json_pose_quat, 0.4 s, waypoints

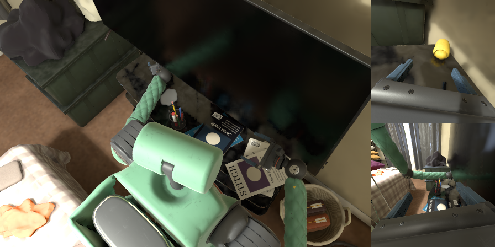R 446 29 848, -15 99 -7, 97 16 20, 110. L 638 873 563, 43 78 -45, 87 -49 -3, 97. Camera -67 -278 2219, 27 39 -88, 68 -73 -11
{"right": {"position": [0.446, 0.029, 0.848], "rotation": [0.468, -0.418, -0.601, -0.496], "gripper": 0.110}, "left": {"position": [0.638, 0.873, 0.563], "rotation": [0.274, -0.739, -0.425, -0.445], "gripper": 0.097}}

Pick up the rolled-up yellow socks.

{"right": {"rotation": [0.468, -0.417, -0.601, -0.496]}, "left": {"position": [0.693, 0.907, 0.565], "rotation": [0.247, -0.752, -0.417, -0.447], "gripper": 0.092}}
